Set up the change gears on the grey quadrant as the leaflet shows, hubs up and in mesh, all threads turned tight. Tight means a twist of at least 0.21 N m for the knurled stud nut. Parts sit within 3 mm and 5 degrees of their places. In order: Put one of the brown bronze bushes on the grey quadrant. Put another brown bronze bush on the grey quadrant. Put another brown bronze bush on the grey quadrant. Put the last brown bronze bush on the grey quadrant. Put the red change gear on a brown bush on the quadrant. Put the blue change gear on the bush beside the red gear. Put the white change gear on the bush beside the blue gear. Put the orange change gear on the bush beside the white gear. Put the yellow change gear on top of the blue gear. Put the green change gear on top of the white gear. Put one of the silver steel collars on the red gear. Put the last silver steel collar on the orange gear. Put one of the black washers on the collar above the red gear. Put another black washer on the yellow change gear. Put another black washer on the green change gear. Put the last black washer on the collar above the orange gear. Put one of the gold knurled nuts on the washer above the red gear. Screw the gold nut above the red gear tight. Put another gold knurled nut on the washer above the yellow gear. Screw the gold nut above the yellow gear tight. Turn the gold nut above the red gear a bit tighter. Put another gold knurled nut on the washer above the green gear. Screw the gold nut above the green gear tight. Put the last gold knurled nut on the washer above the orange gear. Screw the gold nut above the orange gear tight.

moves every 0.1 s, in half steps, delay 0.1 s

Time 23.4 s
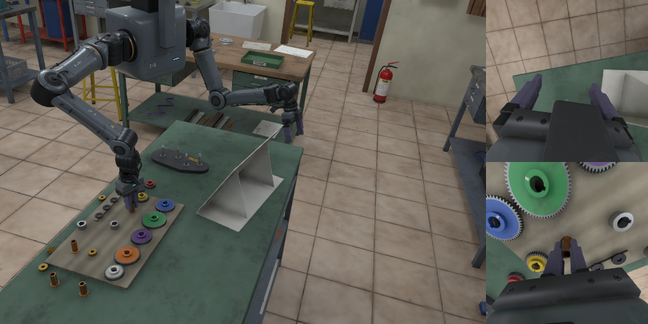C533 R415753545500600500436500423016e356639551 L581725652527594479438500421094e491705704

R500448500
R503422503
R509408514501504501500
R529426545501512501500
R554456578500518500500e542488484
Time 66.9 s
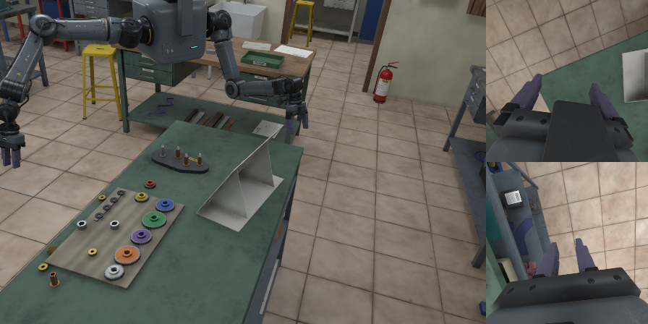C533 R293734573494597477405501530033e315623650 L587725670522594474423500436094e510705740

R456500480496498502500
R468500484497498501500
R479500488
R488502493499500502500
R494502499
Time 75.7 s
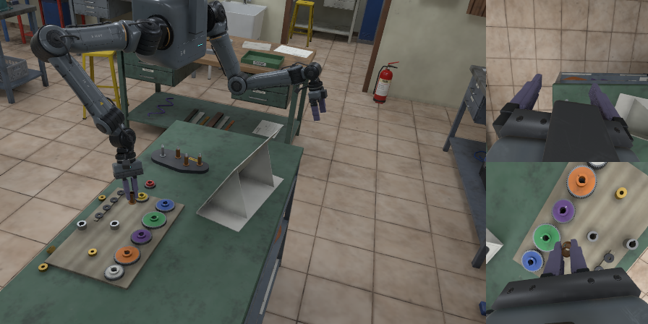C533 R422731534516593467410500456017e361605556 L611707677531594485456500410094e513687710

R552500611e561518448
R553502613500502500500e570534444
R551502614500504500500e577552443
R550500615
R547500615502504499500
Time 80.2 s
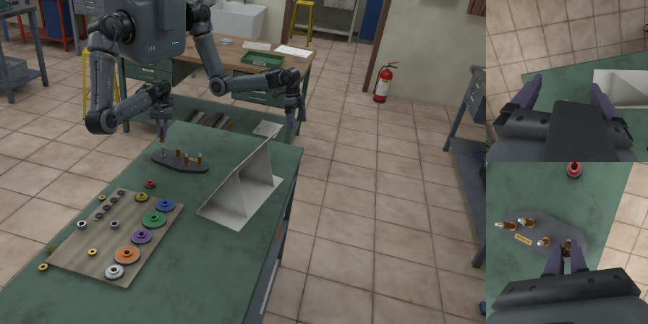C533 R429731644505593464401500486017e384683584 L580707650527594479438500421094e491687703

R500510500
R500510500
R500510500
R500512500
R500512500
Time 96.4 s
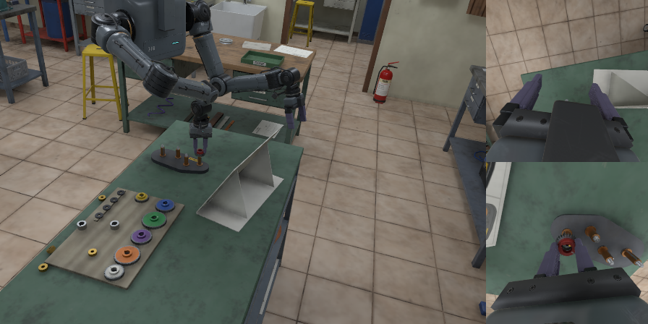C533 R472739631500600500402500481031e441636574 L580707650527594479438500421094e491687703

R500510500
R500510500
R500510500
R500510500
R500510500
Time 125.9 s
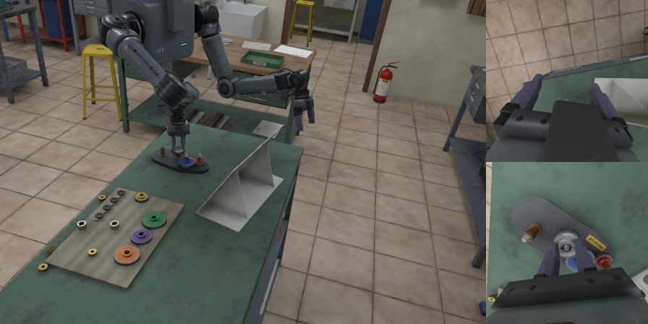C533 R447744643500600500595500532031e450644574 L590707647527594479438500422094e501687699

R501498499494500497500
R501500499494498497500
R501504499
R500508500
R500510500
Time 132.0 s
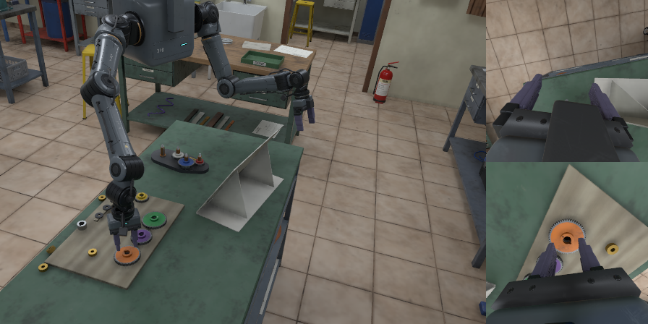C533 R424746487500600500409500459043e398635545 L590707647527594479438500422094e501687699

hold
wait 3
R501502501
hold
hold
hold
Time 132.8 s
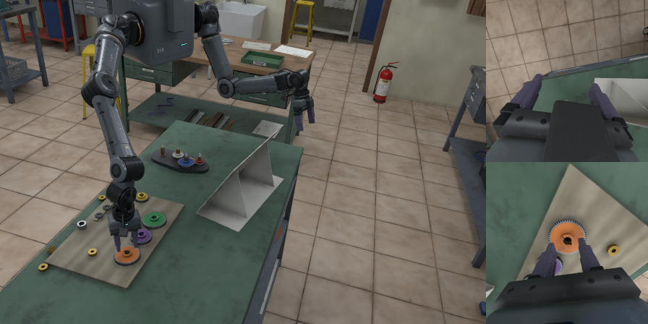C533 R424747488500600500409500459043e399636546 L590707647527594479438500422094e501687699

R500520500
R500540500
R500540503
R500528500500500500460
R498512496500500500460
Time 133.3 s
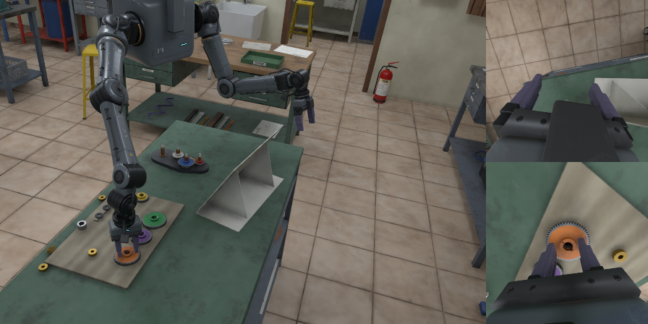C533 R424754488500600500409500459043e404642548 L590707647527594479438500422094e501687699

R501504499499500499460
hold
R500500500500500500468
hold
hold
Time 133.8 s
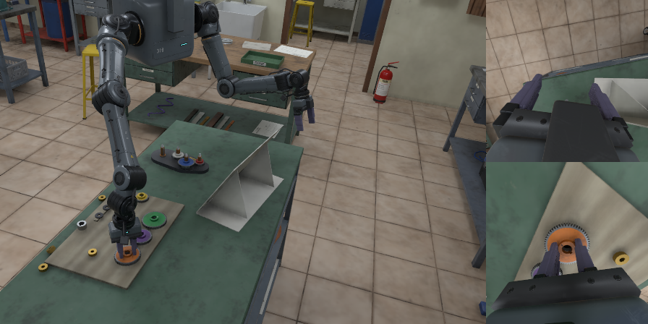C533 R424755487500600500409500459031e405644549 L590707647527594479438500422094e501687699

hold
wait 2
R500474500
R499446501
R501412501500498500500
R504396517501490499500
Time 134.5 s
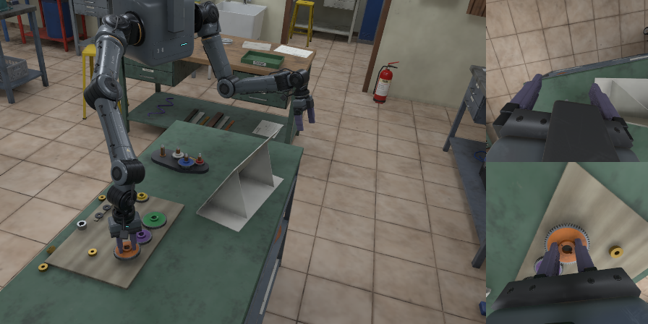C533 R424748488500600500409500459031e400638547 L590707647527594479438500422094e501687699

R506420556501472499500
R508458596500454500500
R511484620501442501500
R514494625503438500500
R514496625501438499500
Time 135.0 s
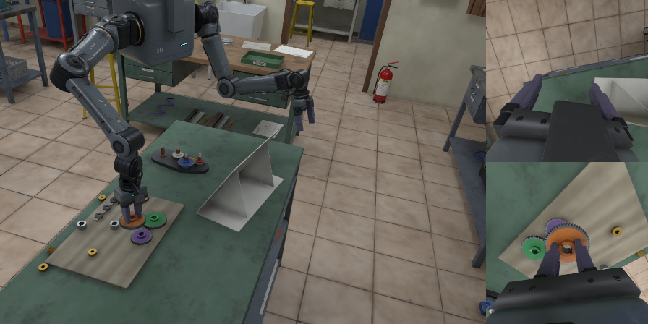C533 R426733510500600499431499428031e377622544 L590707647527594479438500422094e501687699

R512498628501438499500
R513498630503436500500
R514498628501436501500
R514498628500438500500
R512498628503438500500
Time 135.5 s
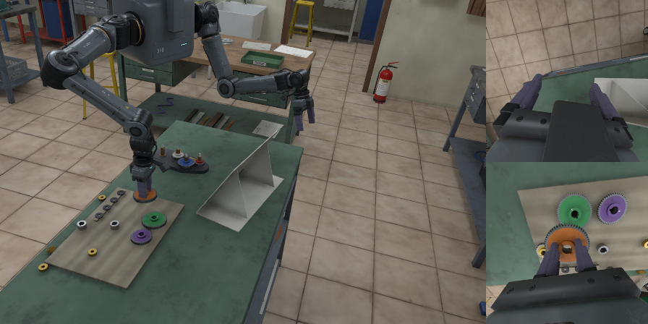C533 R430733546500600499485499401031e369621545 L590707647527594479438500422094e501687699

R510498630501436501500
R513498630500436500500
R514498628503438500500
R513498627501438501500e585522492
R512498628500438500500e603528498
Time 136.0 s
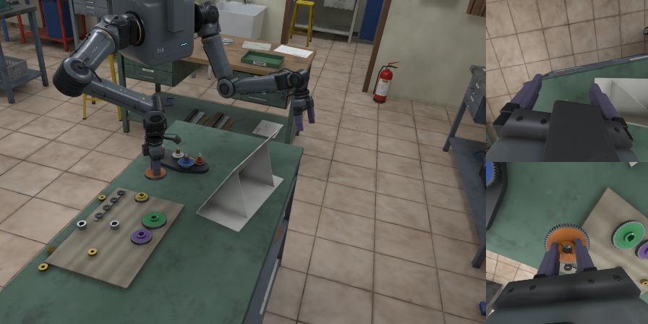C533 R433733582500600500544500410031e379626544 L590707647527594479438500422094e501687699

R513496627501438499500e617534510
R512496628501438501500
R512498628501438501500
R513498621501440501500e655538561
R511498614501444501500e649532576
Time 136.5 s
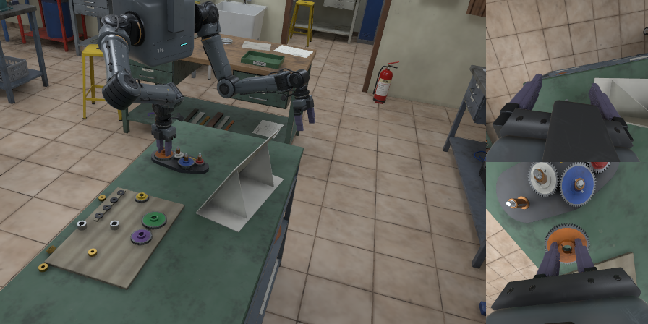C533 R436733617500600500588500452031e414636549 L590707647527594479438500422094e501687699

R509496592500454500500e616528577
R507496573500466500500e593514570
R503496554501474499500e567502557
R504498538501480499500e552492547
R501498525501488501500e539486535
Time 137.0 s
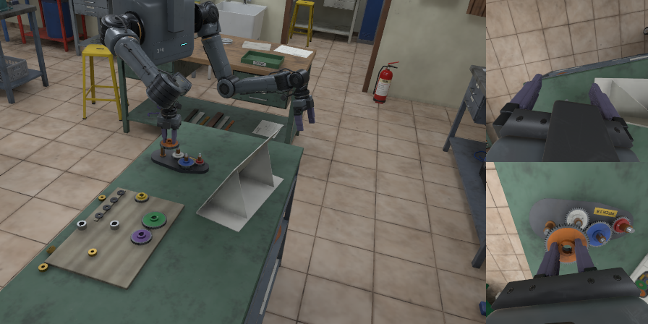C533 R438733639500600500599500486031e444642568 L590707647527594479438500422094e501687699

R502496515501492501500e530482527
R502496507500496500500
hold
R500498500
hold
hold
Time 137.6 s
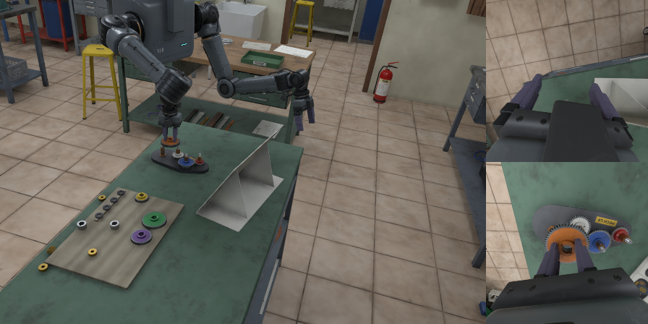C533 R438733642500600500600500491031e451640573 L590707647527594479438500422094e501687699

B494498500
B482494500
B474490500
B477491500
B488496500
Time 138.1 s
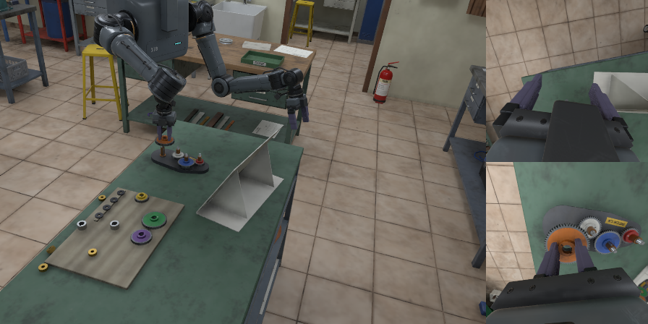C533 R430733645499600500600501491031e445640575 L581708650527594479438500422094e494687701

hold
hold
hold
hold
hold
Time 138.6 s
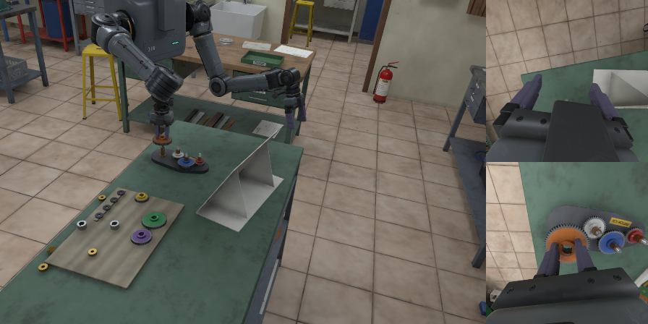C533 R429733645500600500600500491031e442640577 L580707650527594479438500422094e491687703

hold
R500498500500502500500
R500502500500504500500
R501506499499504499500
R501506499
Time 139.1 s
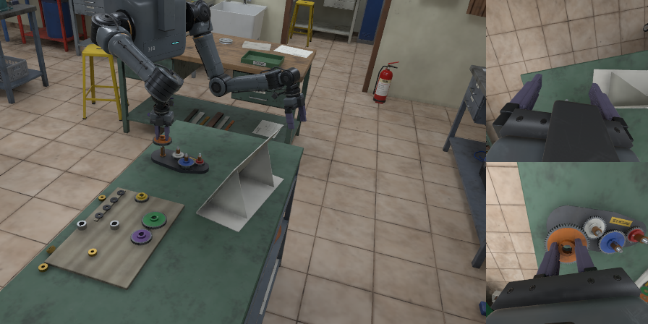C533 R429734645500600500599500489031e442640576 L580707650527594479438500422094e491687703

R500508500
R499508499
R499508499
R500508500
R500510500
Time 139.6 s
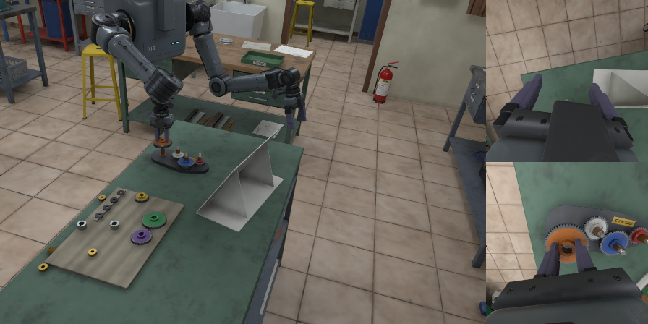C533 R429737645500600500599500489031e441642577 L580707650527594479438500422094e491687703

R500508500
R500508500
R501508499
R500508500
R500508500
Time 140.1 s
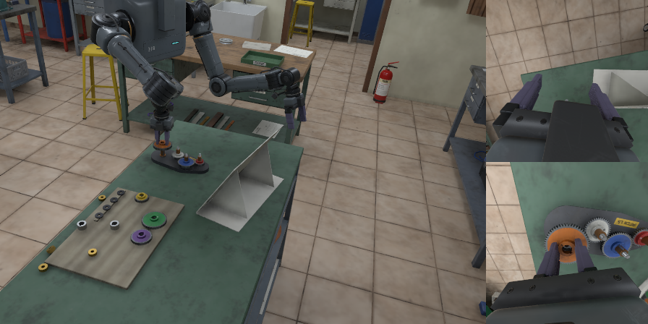C533 R429740645500600500599500489031e440644577 L580707650527594479438500422094e491687703

R500508500
R501508499
R501510499
R501510499
R501508499
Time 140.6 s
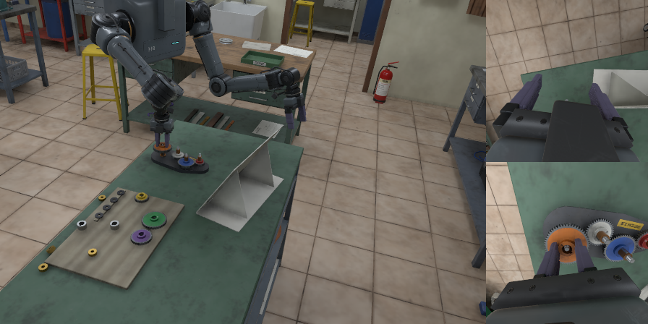C533 R429743645500600500599500489031e439646577 L580707650527594479438500422094e491687703

R501508499
R501508499
R501508499
R501508499
R501508499
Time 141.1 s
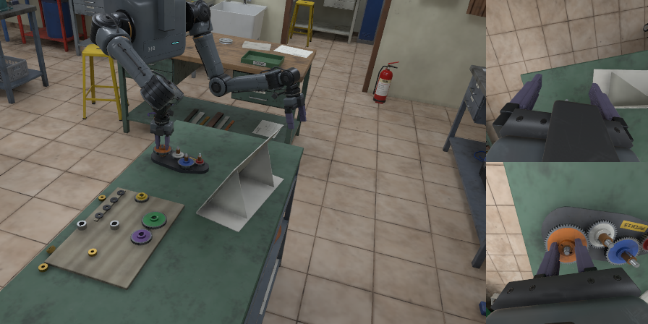C533 R429746645500600500599500489031e438648577 L580707650527594479438500422094e491687703

R501510499
R500510497
R501508499
R501508499
R501508499e490512499
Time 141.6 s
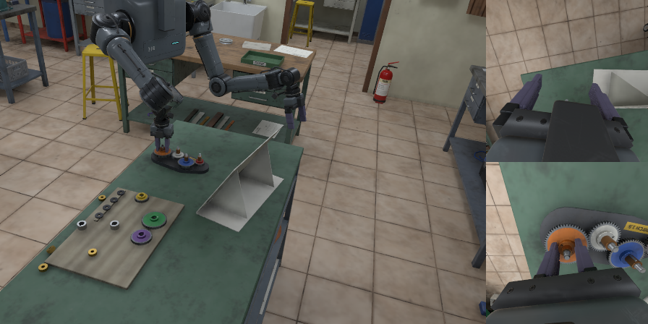C533 R429750645500600500599500489031e437649577 L580707650527594479438500422094e491687703

R501508499e487514496
R501508499e489512498
R500506497e493506499
hold
hold
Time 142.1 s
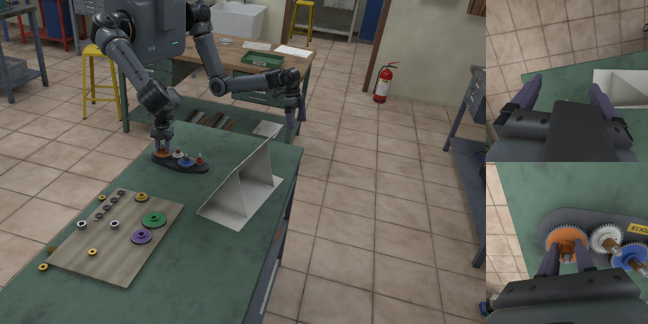C533 R429752645500600500599500489031e434652576 L580707650527594479438500422094e491687703

R500498500
hold
hold
hold
hold
R500500500500500500512
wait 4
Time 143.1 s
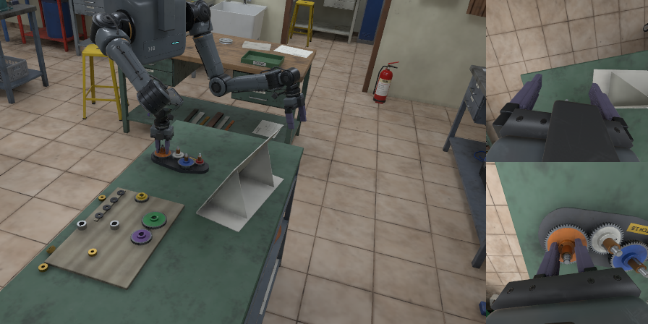C533 R429752645500600500599500489031e434652576 L580707650527594479438500422094e491687703

hold
R500488500
R501468499
R501444490500502500500
R497422476500506500500
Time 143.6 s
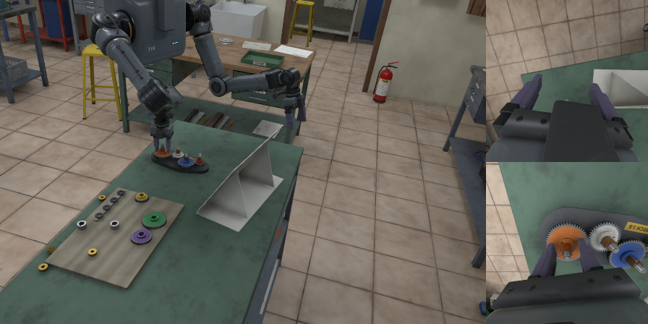C533 R429748645500600500599500489043e435651576 L580707650527594479438500422094e491687703

R493430445500514500500
R491462408499524501500
R486488383499528501500
R484498376500530500500
R485500379500530500500
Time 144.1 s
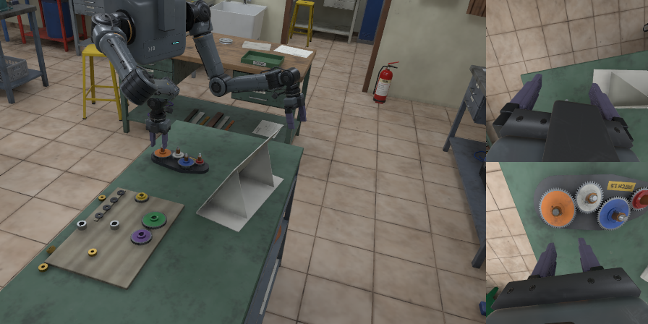C533 R427735626500600499596500473043e421636558 L580707650527594479438500422094e491687702

R489500380500530500500e341466450
R487500379500530500500
R484500376500532500500
R486500383500530500500
R490500394500526500500
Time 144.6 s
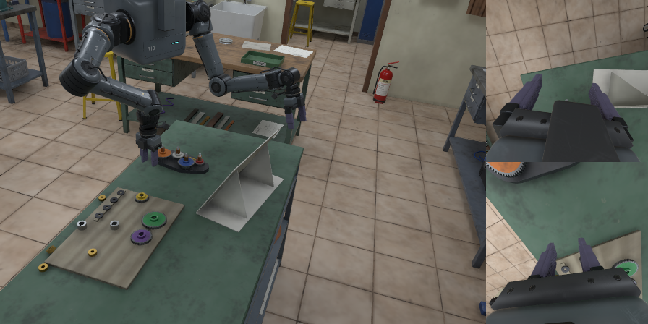C533 R423735592500600500584500446043e380625546 L580707650527594479438500422094e491687703

R492500413500522500500
R493500432500518500500
R494500449500512500500
R496500462499510499500
R498500472
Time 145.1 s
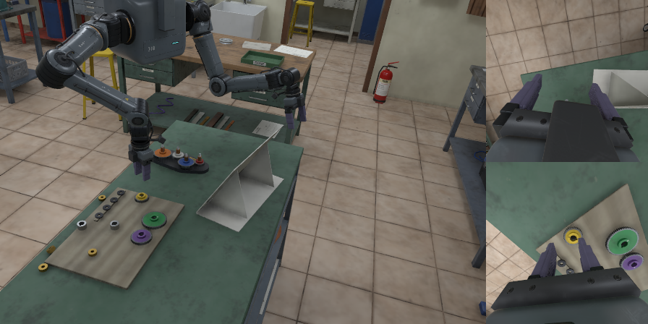C533 R421735570500600501572501431043e365621547 L580707650527594479438500422094e491687703

R498500482500504500500
R498500490
R500500497
hold
hold
hold
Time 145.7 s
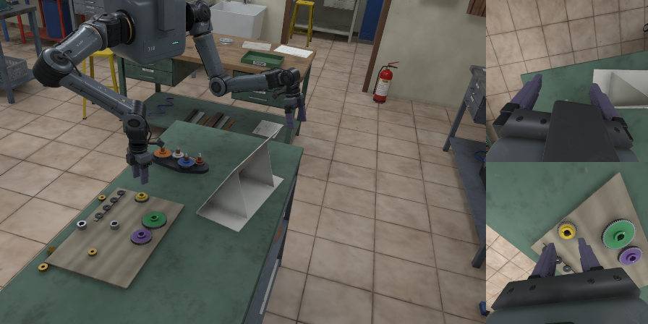C533 R420735565500600500569500428043e363621548 L580707650527594479438500422094e491687703

R500518500
R500540500
R500558500e518532500
R499566499
R497560500
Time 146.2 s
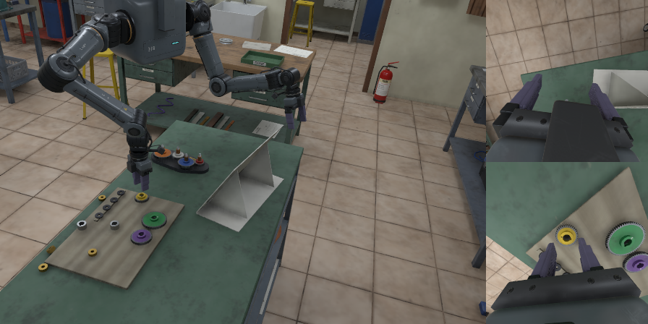C533 R420745565500600500569500428043e366625548 L580707650527594479438500422094e491687703

R500548500
R500532500
R499520501500500500460
R499508499499500501460
R500502500500500500460
